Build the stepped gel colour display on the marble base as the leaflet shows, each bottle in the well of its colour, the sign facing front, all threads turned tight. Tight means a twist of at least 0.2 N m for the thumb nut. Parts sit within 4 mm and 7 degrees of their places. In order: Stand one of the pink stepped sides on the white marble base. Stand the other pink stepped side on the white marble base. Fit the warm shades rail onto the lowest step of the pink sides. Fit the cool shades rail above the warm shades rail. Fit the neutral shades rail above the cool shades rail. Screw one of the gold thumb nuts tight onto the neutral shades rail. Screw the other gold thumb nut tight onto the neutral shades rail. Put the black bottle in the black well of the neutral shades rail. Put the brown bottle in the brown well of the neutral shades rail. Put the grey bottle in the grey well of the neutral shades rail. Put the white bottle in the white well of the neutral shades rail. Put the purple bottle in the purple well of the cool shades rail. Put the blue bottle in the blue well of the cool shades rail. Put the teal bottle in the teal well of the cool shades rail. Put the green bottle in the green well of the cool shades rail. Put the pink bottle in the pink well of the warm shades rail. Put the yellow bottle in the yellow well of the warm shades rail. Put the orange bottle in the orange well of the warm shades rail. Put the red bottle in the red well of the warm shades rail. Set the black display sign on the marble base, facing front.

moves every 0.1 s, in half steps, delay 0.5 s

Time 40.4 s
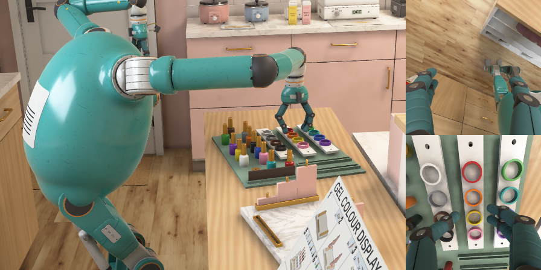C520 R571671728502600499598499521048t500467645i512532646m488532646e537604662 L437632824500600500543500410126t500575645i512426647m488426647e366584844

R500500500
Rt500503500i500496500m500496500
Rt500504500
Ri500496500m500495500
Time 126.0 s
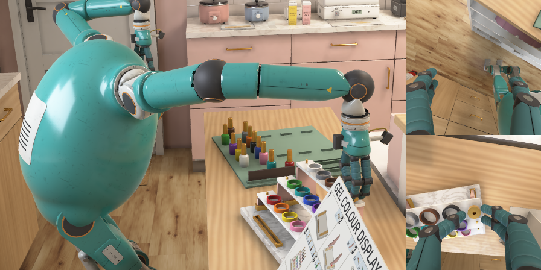C520 R578646558500600500528500404027t500477646i512521646m488521647e505586574 L443632792500600500543500410126t500575645i512426647m488426647e373584813

R501500497498384501500
R502500499498384501500
R500500500501384502500
R500500500501384502500
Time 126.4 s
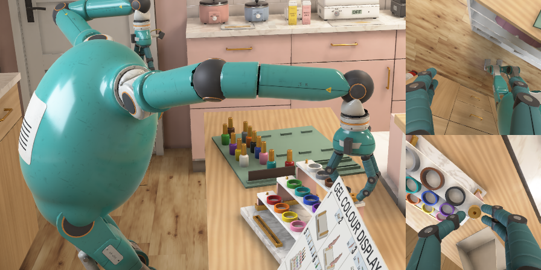C520 R578646558500600500591500457028t500477646i512522647m488522647e505586574 L443632792500600500543500410126t500575645i512426647m488426647e373584813

R501500497500386500500
R502500499500386500500
R502500499498384501500
R502500499497384499500
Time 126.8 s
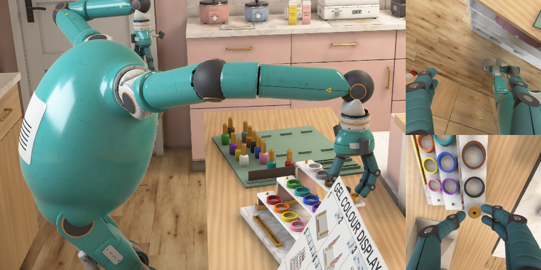C520 R578646558500600500591500541028t500477646i512522647m488522647e505586574 L443632792500600500543500410126t500575645i512426647m488426647e373584813

R503500501500386500500
R503500501500386500500
R503500501500384500500
R500500500498384501500
